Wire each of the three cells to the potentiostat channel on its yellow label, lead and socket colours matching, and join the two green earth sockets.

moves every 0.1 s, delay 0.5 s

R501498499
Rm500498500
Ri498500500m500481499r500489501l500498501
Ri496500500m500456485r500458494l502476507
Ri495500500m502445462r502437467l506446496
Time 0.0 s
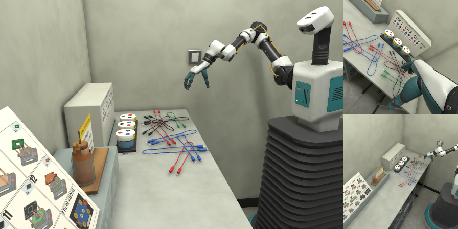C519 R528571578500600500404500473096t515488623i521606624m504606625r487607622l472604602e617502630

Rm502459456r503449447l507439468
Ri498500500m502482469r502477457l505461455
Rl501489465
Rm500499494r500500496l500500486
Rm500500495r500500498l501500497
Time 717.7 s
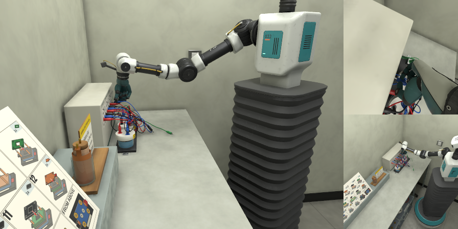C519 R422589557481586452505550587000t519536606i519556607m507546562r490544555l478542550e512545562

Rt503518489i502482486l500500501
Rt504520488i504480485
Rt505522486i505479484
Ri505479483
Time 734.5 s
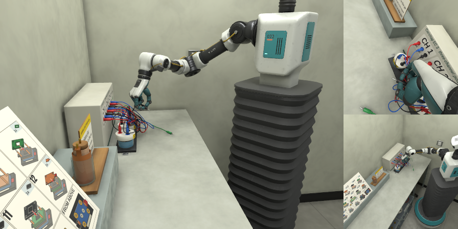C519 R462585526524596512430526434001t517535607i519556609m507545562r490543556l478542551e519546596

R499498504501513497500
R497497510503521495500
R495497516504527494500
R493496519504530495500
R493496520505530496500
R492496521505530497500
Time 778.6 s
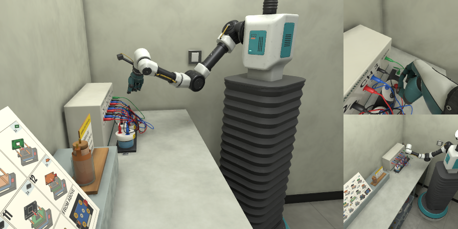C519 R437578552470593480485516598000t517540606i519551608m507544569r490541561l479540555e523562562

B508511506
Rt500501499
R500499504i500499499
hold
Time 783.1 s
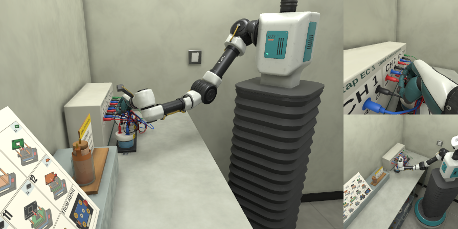C519 R429588523436574520490466593000t517542605i520550607m507544564r490542557l478541552e531566532

R495503498
R494503498
R494504498
R493504498
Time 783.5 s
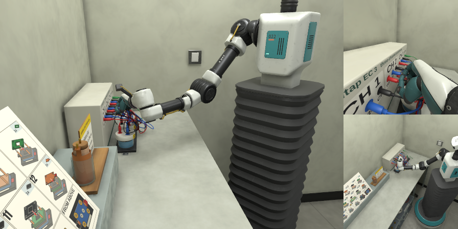C519 R428587523435574520490466593000t517542605i520550607m507545563r490543556l478542551e529565531

R494504499
R495504499t505521485i505480483
hold
Rt505522484
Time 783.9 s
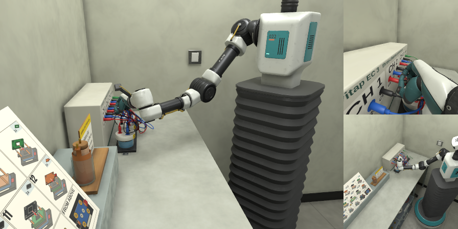C519 R427587522435574520490466593000t517542605i520550607m507545563r490543556l478542551e528564530

Ri505479482
R498504500
R501500502
R503496504
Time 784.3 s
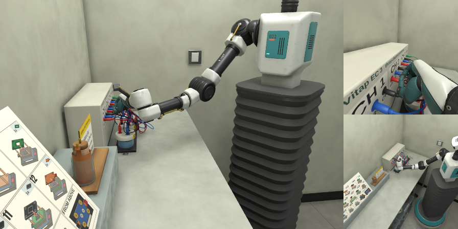C519 R426587521435573520490466593000t517542605i520550607m507545563r490543556l478542551e527562529

R504496504t503516489i503486488m500500502r500499502l500499501
Rt502502497i501500496m500498505r501497504l501498505
Rt501492502i499510500m500499507r500498508
Rt501490502i499511501m500500506r500499507l501499507
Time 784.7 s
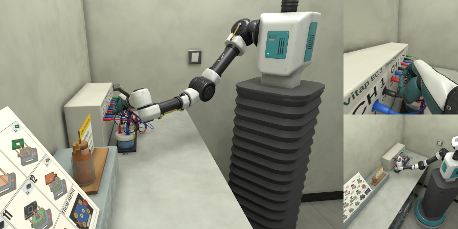C519 R426587522435574519489466593000t517542605i520550607m507545563r490543556l478542551e528563530

Rt500492503m499500506
Rt500497500i499503501m499500505r500500502l500499502
Rt500498500i499501500r500500501l500500501
Rt500498500
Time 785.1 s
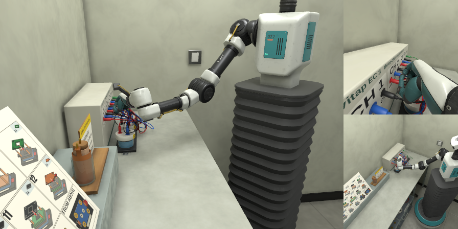C519 R426587523436574520489466593000t517542604i520552606m507543566r490541559l479540554e528564531

R500501500t500497501
R500503501
R499504501
R499504501t500497501
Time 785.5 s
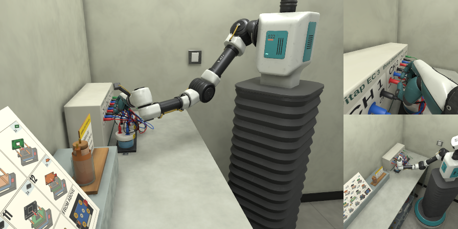C519 R427586523436574520489466593002t518534606i518561608m506543574r490540565l479539559e528564531

Rt500497501
Rt500496501
hold
Rt500496502
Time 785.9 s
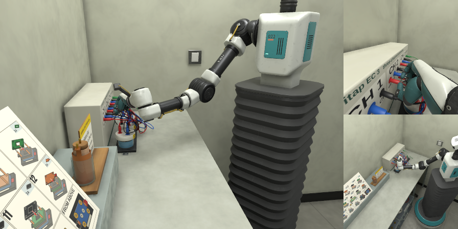C519 R426587523435574519489466594003t517534606i518562608m506543574r490540566l479539559e528564531

Rt501497501i501495500
R500501498
R500502498t500498501i500495500
Ri500495500
Ri500495500
Ri501495500
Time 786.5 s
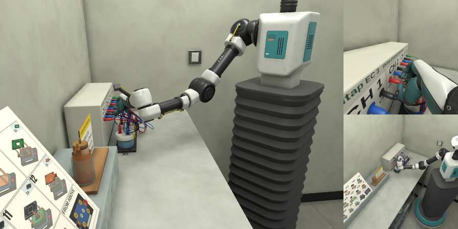C519 R426588523435574519489467594005t517533606i518562608m506543574r490540566l479539559e528564531

Rt501502499i501496498
R500501498t501504499i501495497m500500498r500500499l500500499
Rt501505498i501494496m500500497r500500498l500500498
Rt501506498i501492496r500500497l500500497
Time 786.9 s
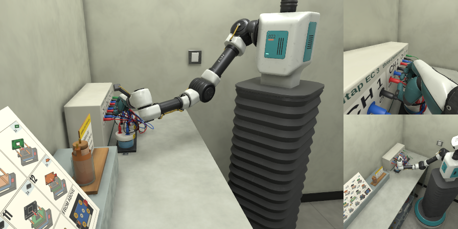C519 R426588523435574519489467594001t517533606i519556608m506543574r490540566l479539559e528564531

Rt501506497m500500497
Rt501507497i502490495r500501498
hold
Rt501508496i502489494m500500499l501501499
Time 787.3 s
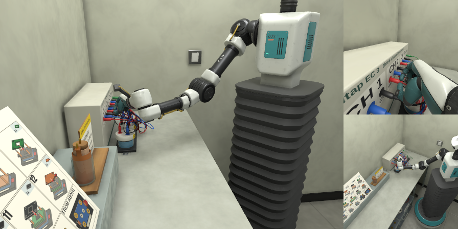C519 R426588523435574519489466594000t517534606i519555609m506543574r490540566l479539559e528564531

Rt501509495i502488493r500500499
hold
Rt502511494i503487492m500500499r500500499l500500499
R498501499
R497501499
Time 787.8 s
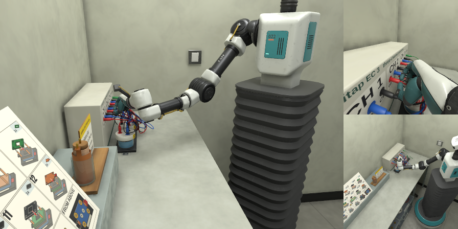C519 R426588523435574519489466594000t517534606i519555609m506543569r490541562l479540556e528564531

R495501498t502512494i503485491m500500499r500500499
R494501498
R492501498t502513493i503484490l500500499
R491501497
R490502497t503515492i503483489m500501499r500501499
R490502496
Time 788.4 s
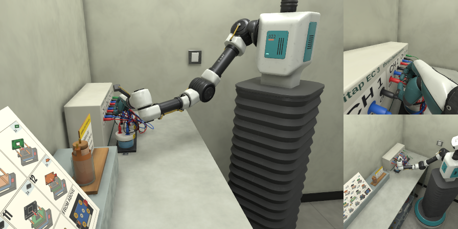C519 R426588523435574519489466594000t517535606i518555609m506544569r490541561l479540555e528563530

R498501498t504516491i503482488m500500499
hold
Rt505517490i504480486m500500499r500500499l500501499
hold
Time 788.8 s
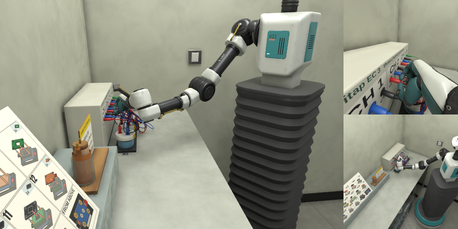C519 R426588523435574519489466594000t516535606i519555609m506543568r490541560l478540554e527563530

Rt505518489i504479485
hold
R498502499t506519488i505478484m500500499r500500499
Rt505517490i504481487m501500500r499500500
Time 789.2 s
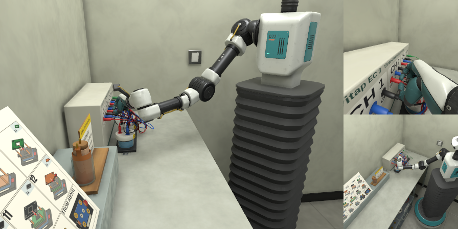C519 R425588523435574519489466594000t514535606i519556609m506544567r490542559l478540554e527563530

R500502500t504509495i502491493m500499504r500499503l501499502
Rt504501499i500502497m500499507r500499504l500499503
Rt503498500i499506498m499499507l501498506
R503500501i499506499m500500505r500500502
R508497501t503496501i499504500r500500502
R511492501r500500502
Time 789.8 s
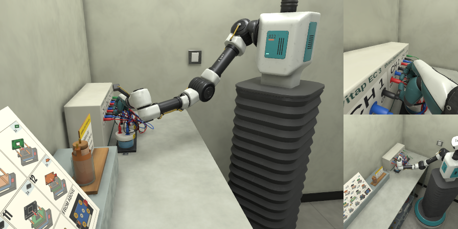C519 R425588523435574519489466594000t514535606i519556610m507544567r490542559l478541553e528563531

R512485502t501497501r500500502
R516477503t500498501i500499500r500500502
R522471505500501501500i500502500
R528469505500504503500t498488500i498514500r500499501
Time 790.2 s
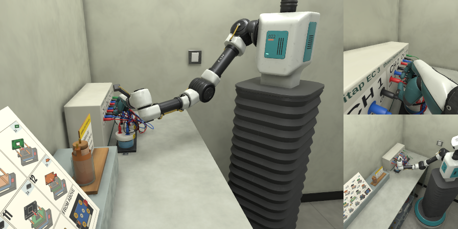C519 R426588523435574519489467594003t518534606i518562608m506543574r490541563l479539559e529564532

R531472505499506505500t497486501i498515500
R534477503498507506500t497488500
R536480503498507507500
R538483503497506506500
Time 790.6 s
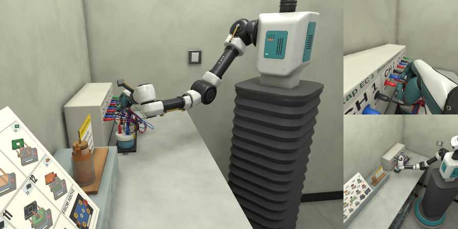C519 R431582524436574519489466594006t519531607i518562607m506543574r490541565l479539559e531567533

R540487503496504506500t500499499
R535490503496503505500
R527494502497502503500
R515496501498501502500
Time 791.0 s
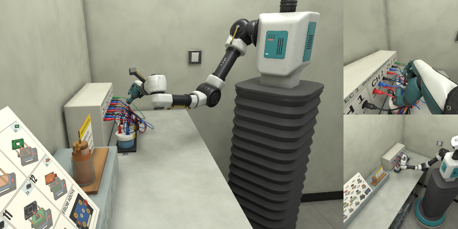C519 R444571526432570523499468595027t516518607i516576607m506543574r490540566l479539559e536571536

R507498500
hold
hold
hold
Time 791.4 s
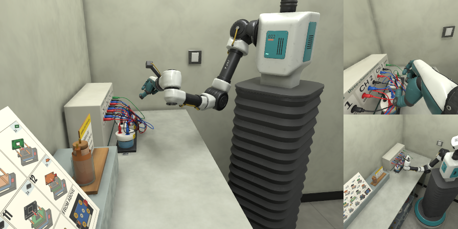C519 R459566527428566523506473596028t516517607i516577607m506543574r490540566l479539559e546576537

hold
hold
hold
hold
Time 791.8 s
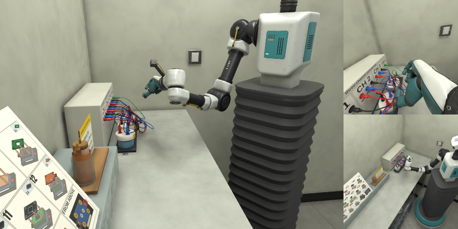C519 R461566527428565523507475596028t516517607i516577607m506543574r490540566l479539559e548577537

hold
hold
hold
hold
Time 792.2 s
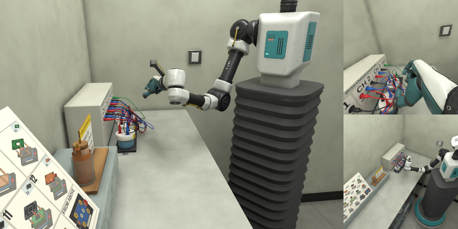C519 R461566527428565523507475596028t516517607i516577607m506543574r490540566l479539559e548577537

hold
hold
hold
hold
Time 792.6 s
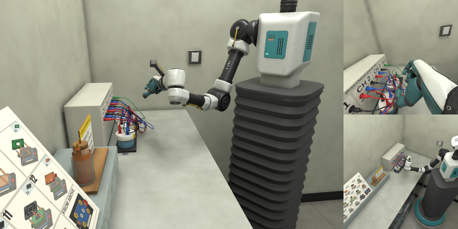C519 R461566527428565523507475596028t516517607i516577607m506543574r490540566l479539559e548577537

done
